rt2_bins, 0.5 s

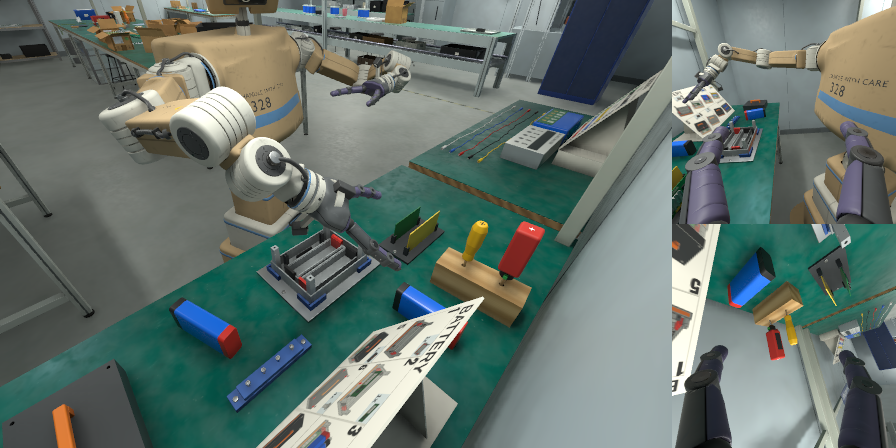R 600 -396 252, 59 56 -58, -53 81 25, 126, tips 0 -74 146, 0 74 147. L 327 93 299, -33 -94 -7, -94 34 -2, 126, tips 0 75 146, 0 -74 147. Base. Camera 695 -792 578, -33 70 -63, 90 43 2

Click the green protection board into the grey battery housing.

0 144 151 147 137 153 109 0 128 128 128 128 128 128 128 128 128 128 128 128 0 128 128 128 128 128 128 128 128 128
